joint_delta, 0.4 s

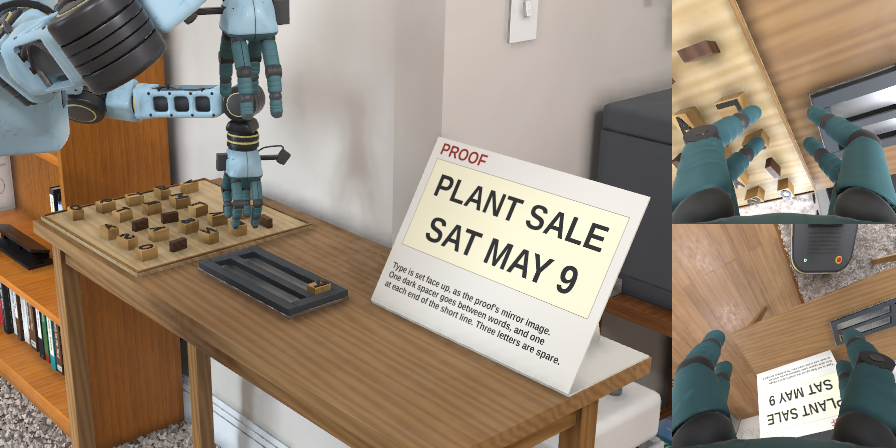R joints 134 75 -105 125 -64 106 143, 343 -279 426, 0 0 -100, 0 100 0, 112, tips 19 -66 131, 19 66 131, -19 66 131, -19 -66 131. L joints 24 40 -35 96 48 -95 121, 442 263 69, -5 -1 -100, 1 -100 1, 44, tips 19 30 131, 19 -30 131, -19 -29 131, -19 29 131. Torso joints 737. Base. Camera 47 -1586 736, 28 90 -34, 95 -30 0

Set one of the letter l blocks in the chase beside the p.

R500499500500499500500500t500500500i500500500m500500500r500500500 L432554579478528535570499t500500500i500500500m500500500r500500500
